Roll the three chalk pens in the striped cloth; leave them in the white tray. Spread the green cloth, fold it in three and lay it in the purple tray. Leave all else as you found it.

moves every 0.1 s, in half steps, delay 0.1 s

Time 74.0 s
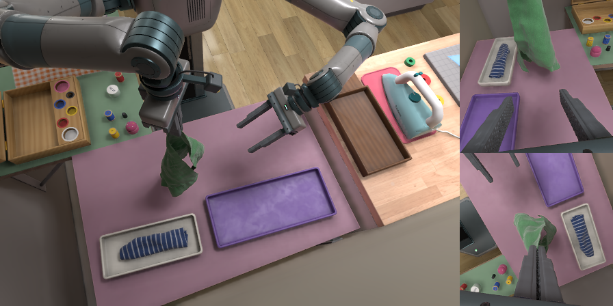C568 R479643320500600500474500403002e400598345 L523691338429564471462500592076e616662428

hold
hold
hold
hold
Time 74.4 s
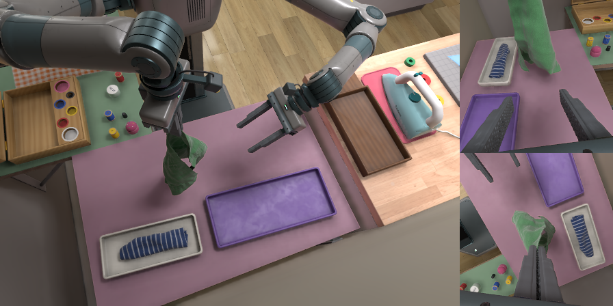C568 R479643320500600500475500403002e400598345 L522691338429564471462500592076e616662428

hold
hold
hold
hold
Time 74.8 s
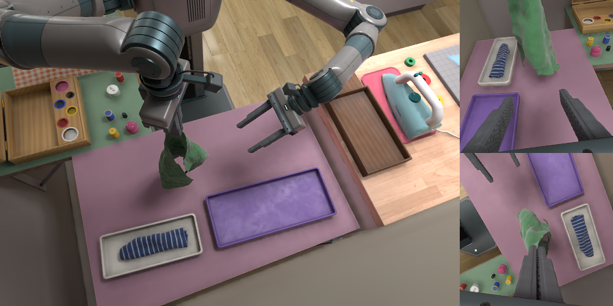C568 R479643320500600500474500403002e400598345 L523691338429564471462500592076e616662428

hold
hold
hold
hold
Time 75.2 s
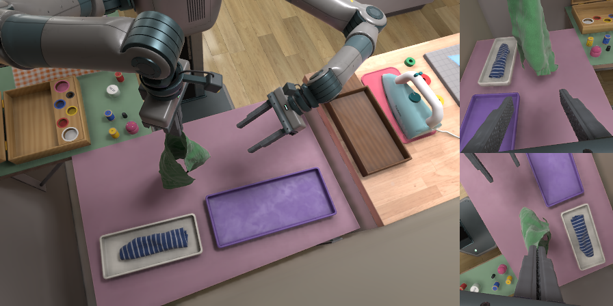C568 R479643320500600500474500403002e400598345 L523691338429564471462500592076e616662428

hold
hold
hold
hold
